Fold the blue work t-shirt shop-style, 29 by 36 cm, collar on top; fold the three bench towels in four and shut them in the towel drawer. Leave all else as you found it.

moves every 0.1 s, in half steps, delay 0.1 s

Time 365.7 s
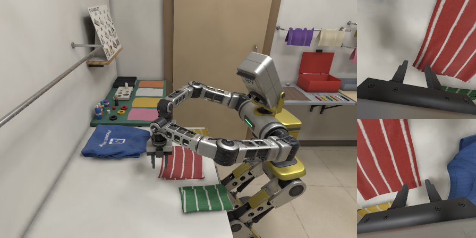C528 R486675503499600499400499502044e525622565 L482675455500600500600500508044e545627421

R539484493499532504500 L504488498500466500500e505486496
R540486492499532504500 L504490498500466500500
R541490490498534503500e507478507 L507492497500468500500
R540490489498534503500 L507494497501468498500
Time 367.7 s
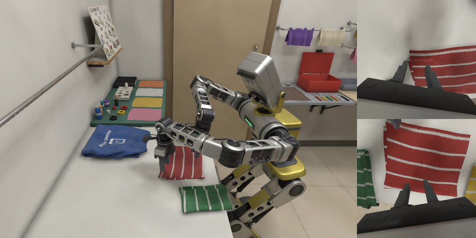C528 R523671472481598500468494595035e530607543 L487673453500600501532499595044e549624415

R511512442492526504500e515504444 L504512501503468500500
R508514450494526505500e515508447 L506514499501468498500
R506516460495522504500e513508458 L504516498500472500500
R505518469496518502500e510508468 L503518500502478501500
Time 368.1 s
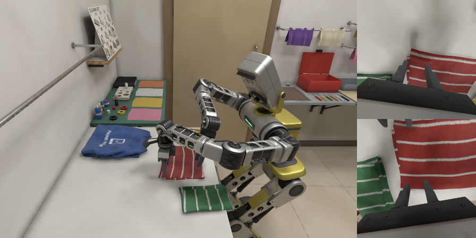C528 R525674460477597500489498599035e534608531 L488676453500600502508498600044e549625413

R503522478496510502500 L502520501503486500500
R503526482 L503522500
R500522490 L502520501500500500500
R501516496500500500500 L502516501
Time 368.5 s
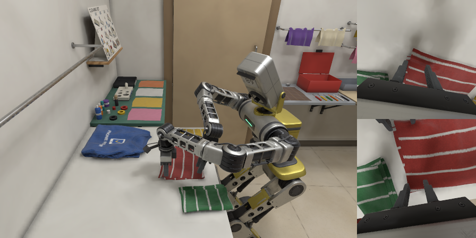C528 R526679454476597500497500600035e535611524 L489681453500600503497497600044e550628411

R501510498
L501502498
hold
hold
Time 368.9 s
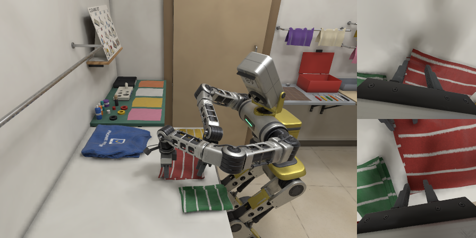C528 R526681453476597500497500600035e535612524 L489683453500600503497497600044e550628411

R500504500 L500502500
R501508498 L500506500
R501512498 L499508502
R500514497 L499510502
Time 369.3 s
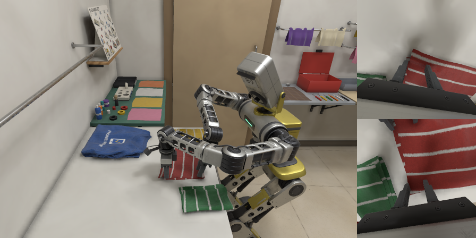C528 R526682453476597499497500600035e535612524 L489683453500600503497497600044e550629411

R498512499 L500510500
R500510500500500500497 L500508500
R500508500 L500506500
R500508500 L500506500
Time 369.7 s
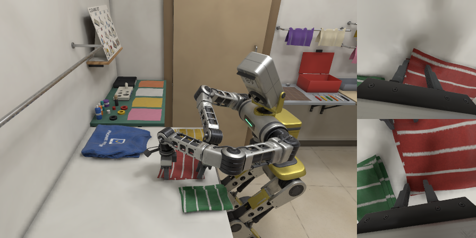C528 R526684453476597500497500600032e535613523 L489685453500600503497497600044e549630411

R500506500 L500506500
R500506500 L500506500498500499500
hold
R500508500 L500506500500500500500
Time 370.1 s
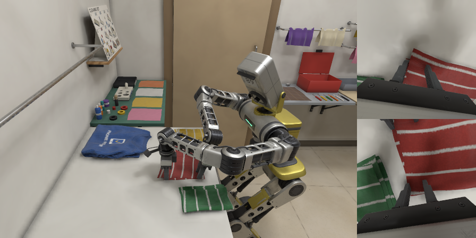C528 R526685453476597499497500600032e535614523 L489686453500600502497498600044e549630411

R500508500500500500503
R500506500500500500503
hold
R500508500501500498497
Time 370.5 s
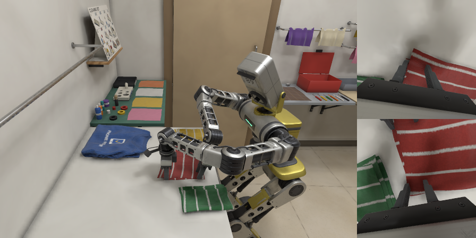C528 R526685453475597499497500600035e535614523 L489686453500600502497498600044e549630411

hold
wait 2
L500508500
R500506500500500500497 L500508500500500500496
R499506502 L500508503
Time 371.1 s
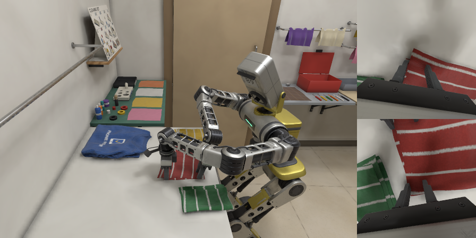C528 R526685453476597499497501600029e534614523 L489686453499600502497498600044e549630411

R500506503503500500497 L500508503501500498491
R499506504 L499508504
R499508504501500498497 L501508506501500498496
L500508507
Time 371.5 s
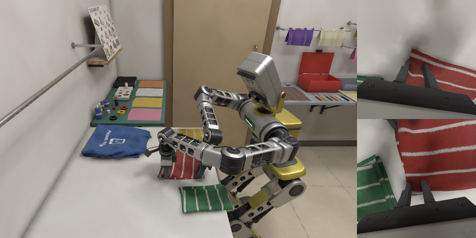C528 R526685453476597499497500600026e535614523 L489686453500600502497498600035e549630412

R499506504500500500497 L500508507500502500496
R501506506 L500508507
R498506506503500500497 L501508506500500500496
R499506504 L500508507
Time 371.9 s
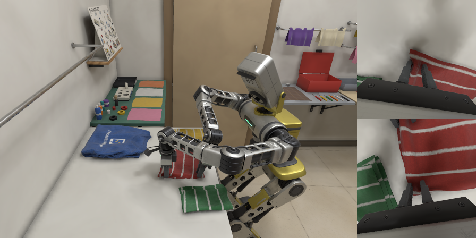C528 R526685454476597498497501600021e534614524 L489686454499600502497498600027e549630412

R499508504502500501497 L501508506501500498495
L500508507
R499506504501500498497 L501508506498500499496
R499508504 L500508507
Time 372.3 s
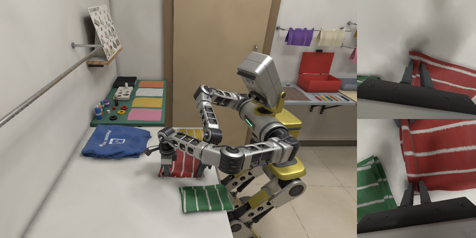C528 R526685454475597499497501600015e534613525 L489686455499600502497498600018e549630413

R500508507501500498494 L501508506501502498493
R500506510502500501494 L500508507501502498493
R500506510 L499508509
R500508507
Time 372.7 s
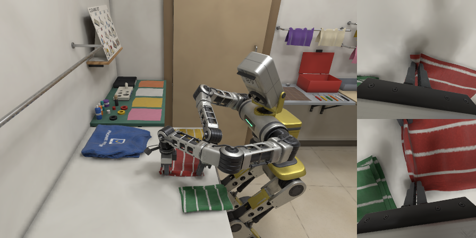C528 R526685455476597499497501600005e534613526 L489686456500600502497498600008e548630414

R499508504501498498495
L500508503
R499506502 L500506503
R500500503 L500500503
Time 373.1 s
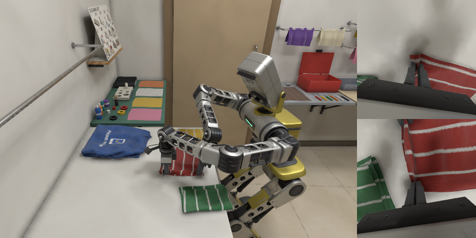C528 R526685456476597498497501600002e533613526 L489686457500600502497498600008e548630414

R499492504 L499492504
R500480507e505484503 L499482509
R500472510 L499474512500500500495
R500472514 L501472516
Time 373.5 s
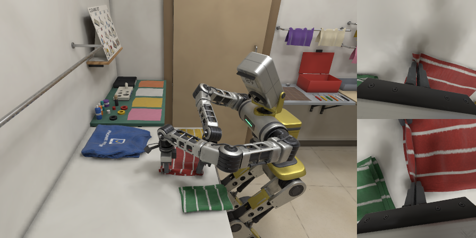C528 R526683457476597499496500600002e534612527 L489684458500600502497498600005e548629415

R498476516 L500474514
R500484510 L500484510
hold
L500500500
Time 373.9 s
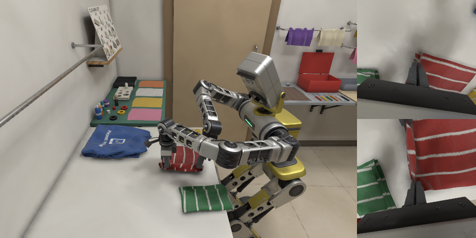C528 R526678460476597499497501600002e534608531 L489679461500600502497498600004e547627417

hold
hold
R499494502 L499494502e499488504
R500486507 L498486506
R500476514500502500500 L499476512497500500500
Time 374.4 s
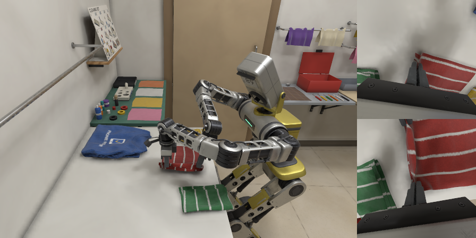C528 R526677460476597499497500600002e534608531 L489678461500600502497498600004e547626417

R499472519 L500472517
R498470523 L499472522497498500500
R499472526 L498474523
R498474530 L499476526
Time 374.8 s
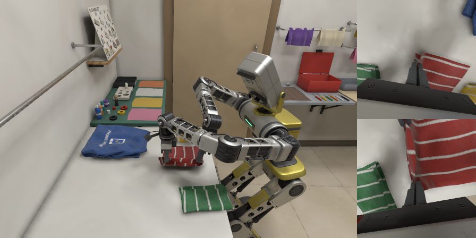C528 R526671464476597499497501600002e534604537 L489672465500600500496500600004e546622422

R497476532503500500500 L498478528
R497482535 L497484532
R498486538e501486537 L499488533
R498490540e501486540 L499490536
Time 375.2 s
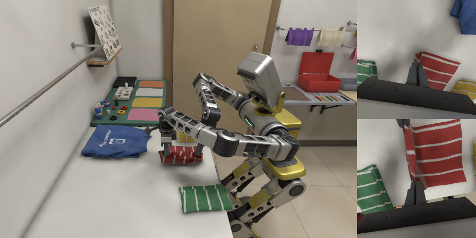C528 R525666471476597500497499600002e533602542 L488668471500600500496500600004e545621426

R498492540 L497492535
R497498539 L496498537
R497504539 L497504535
R498512538 L497512535
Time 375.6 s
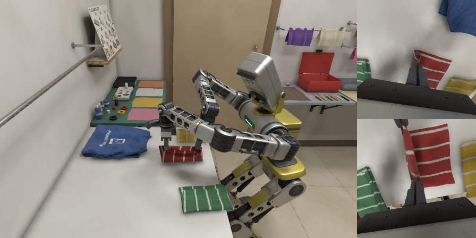C528 R525665479476597500497500600002e533600551 L488666478500600500496500600004e544620433

R499518536 L497518532
R499522533 L496520529
R498524530 L499522526
R498524528 L498522520
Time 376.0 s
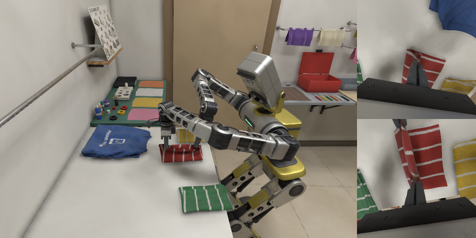C528 R524669488476597500497499600002e532602559 L487670486500600500496500600004e542623440

R499524526 L497522518
R498524523 L498522516
R499524519e500504514 L500522514
R498522516 L499522512e498504510
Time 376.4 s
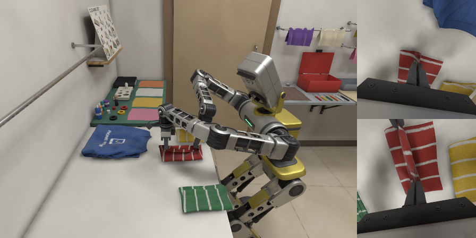C528 R524673493476597500497499600002e531604563 L487674490500600500496500600004e541625442

R500520514 L498520510
R499520512 L498518510
R499520509 L499520509
R500516507 L499516504
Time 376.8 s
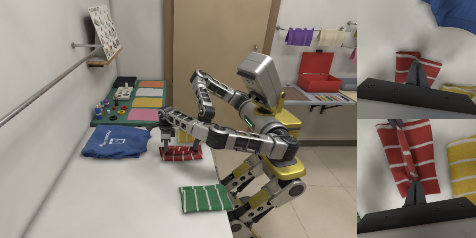C528 R524678496476597500497499600002e531605565 L487679492500600500496500600004e541626445

R499512504 L500510503
hold
L500502500
hold
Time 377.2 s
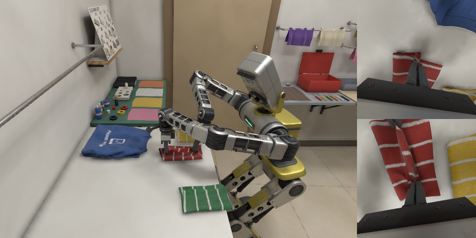C528 R524681497476597500497499600002e530607566 L487681493500600500496500600004e541628445

hold
hold
R504502501 L503502502
R507504500 L505504503
R507504500 L507504505
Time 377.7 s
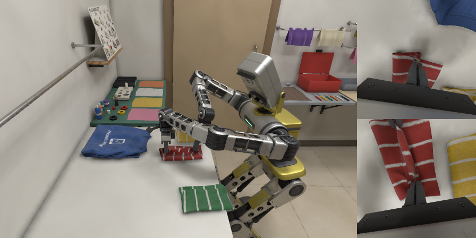C528 R524681497476597500497499600002e530607566 L487682493500600500497500600004e541628445

R506504502500500500514 L505504503500500500513
R504504505 L503502507
R501502508500500500507 L500502510500500500521
R500500510 L500500510
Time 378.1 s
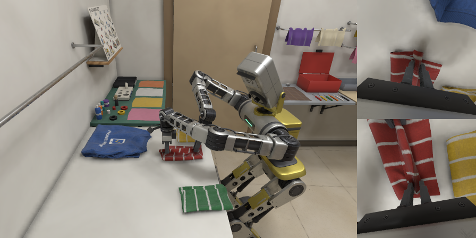C528 R525682498476597500497499600024e530607566 L488682494500600500497500600025e541628445

R499498509 L500498507
R499488504 L499488504
R500478500500500500496 L502476501500500500496
R500468493 L502468494
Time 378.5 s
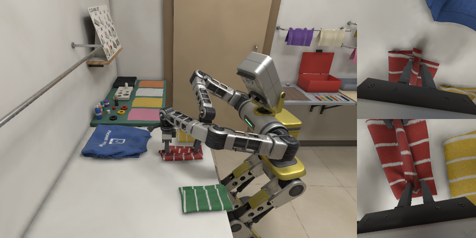C528 R525680499476597500497499600022e531607568 L488681496500600500496500600025e541628446

R500466483500500500494 L502468484500500500494
R500476476 L500476476
R500488473 L501488471
R501496481 L499496480
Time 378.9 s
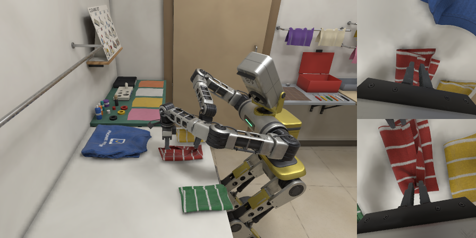C528 R525674495476597500497499600014e532604566 L488675492500600500496500600014e541625444

hold
hold
hold
hold
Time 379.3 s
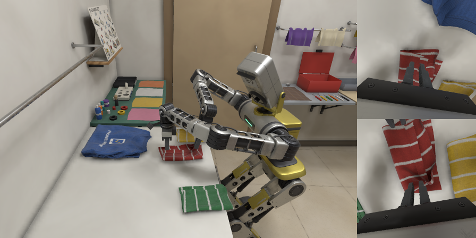C528 R525674494476597500497499600014e531604563 L488674490500600500496500600014e542625442

hold
hold
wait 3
R496506495 L501506496
R494512488503500500500 L499512492503502500497
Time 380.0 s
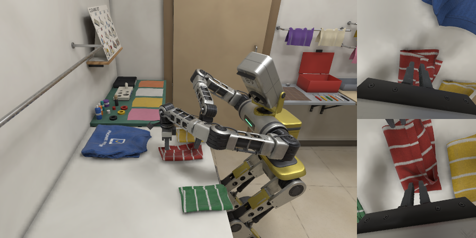C528 R525674494476597500497499600014e531604563 L488674490500600500496500600014e542625442

R493518485506500499500e498500472 L496518488507502500500
R494524488507500500500 L496522488510500500500
R496526492 L499526492e500510483
R498528499 L500530497e499508494
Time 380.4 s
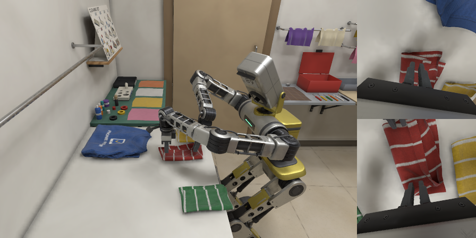C528 R524677491476597503497496600014e531605558 L488678488500600504497496600011e542627438

R499526502 L499526502
R500522500 L500522500
R501516498 L500516500
R502512501 L500512500500500500503
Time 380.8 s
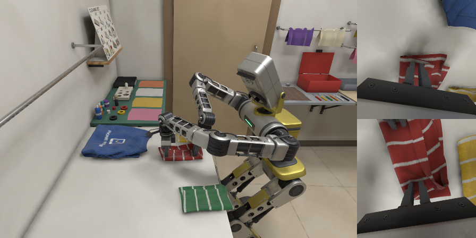C528 R524683491476597504497496600014e529607557 L488684488500600505497495600011e541629437

R502508501
R499504502500500500508 L500506500500500500508
R499504504 L500506503
R501504506500500500507 L501506506500500500507
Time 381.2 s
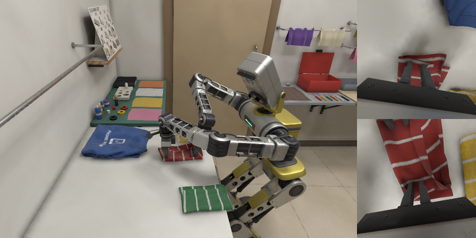C528 R524684491476597503497496600022e529608557 L488685488500600505497495600022e541630437

R499504509 L500506510
R498504510503500500507 L500506510501500498507
R498504513 L499506512
R499504512501500498507 L500506510501500498507
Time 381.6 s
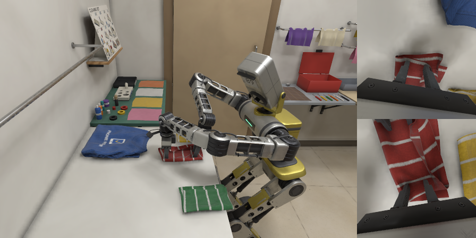C528 R524684492475597503497496600036e529608558 L488685489499600505497495600036e541630438

R499504512 L501506513
R500504510502500501507 L500506510500500500507
R499504512 L500506510
R498504510501500498507 L500506510501500498507
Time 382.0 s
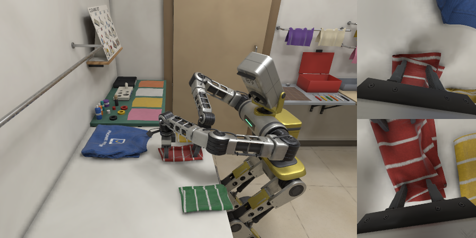C528 R524684494475597503497496600050e529608560 L488685491499600505497495600050e541630440

R499504512 L500506510
R500504510503500500507 L500506510501500498507
R500502510 L500504510
R499504509503500500506 L500506510503500500507
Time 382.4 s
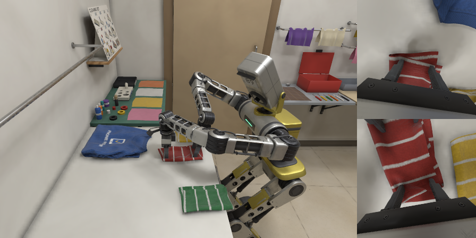C528 R524684496476597503497496600064e529608562 L487685493500600504497496600065e541630442

R499504512 L500504510
R499504512501500498507 L500504510501500498507
R499504512 L499506512
R499504509503500500507 L499506509503500500508
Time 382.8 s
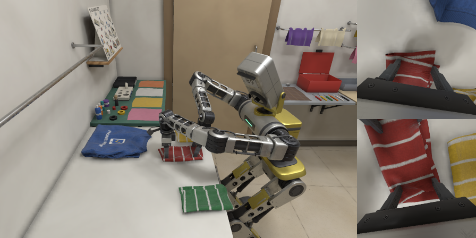C528 R524684498476597503497496600077e530608564 L488685495500600504497496600079e541630444

R500502510 L500504510
R500504510502500501507 L499504509503500500507
R499504512 L499506512
R498504510501500498507 L500506510501500498507
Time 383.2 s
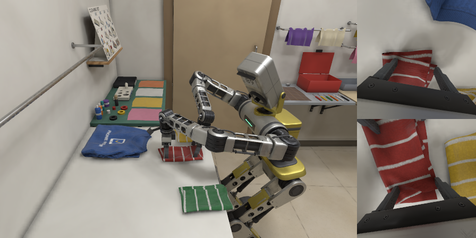C528 R524684499475597503497496600091e530608565 L487684497500600504497496600094e541630445

R498504510 L500504510
R500504510503500500503 L500504510503500500503
R500502510 L499504509
L500504507
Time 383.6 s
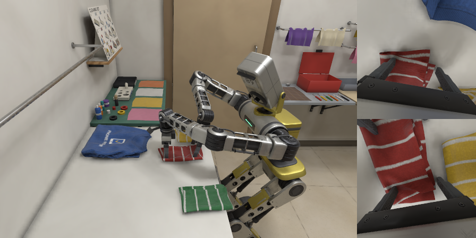C528 R524684501476597503497496600102e530608567 L487684498500600504497496600104e541630447

hold
hold
hold
L500496503502502501500
L500486503502502501496
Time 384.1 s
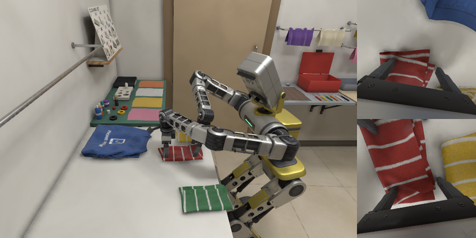C528 R524684502476597503497496600102e530608568 L487684499500600504497496600104e541630448

L499478502502500504500
L496474499501498506477
L491480499499500509500
L486490502496500512472
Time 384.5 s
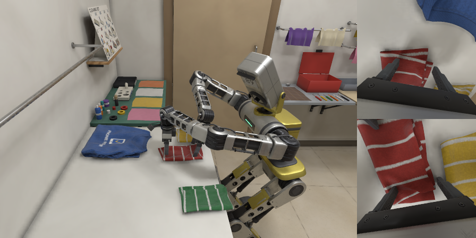C528 R524684502476597503497496600102e530608568 L487680499497600505497495600077e541628447

L475496504495500514500
L466500503495500514474e502490521
L463502504495500514500e504492522
L466506503498500513478e500502517
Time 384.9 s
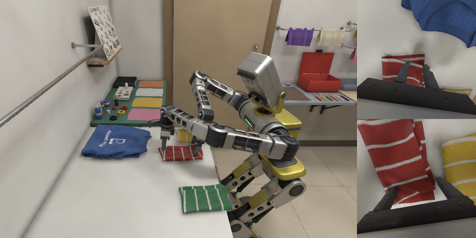C528 R524684502476597503497496600102e530608568 L482679500488599502498498600022e541626449

L472512502499500512500
L479516502500500510500
L489514502500500507500
L497514500
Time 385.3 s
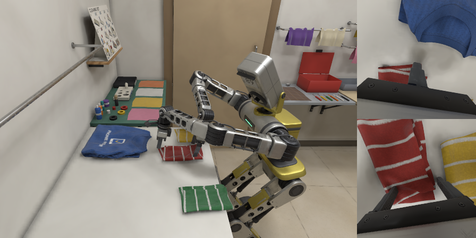C528 R524684502476597503497496600102e530608568 L476681500479598500498499600000e541628452

L498512499
L498512499
L500512500
L500510500
